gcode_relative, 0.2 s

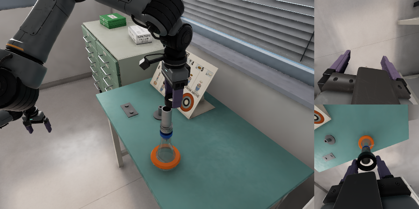R 115 -678 1081, 0 0 -100, -97 -24 0, 55. L 462 29 639, 0 0 -100, 0 -100 0, 94. Base. Camera -415 -592 1478, 78 -5 -62, -7 -100 -1

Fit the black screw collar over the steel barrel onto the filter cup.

T1 G91 G1 X0.0 Y13.5 Z-6.3 A-0.4 B-0.1 C3.1 S45.0
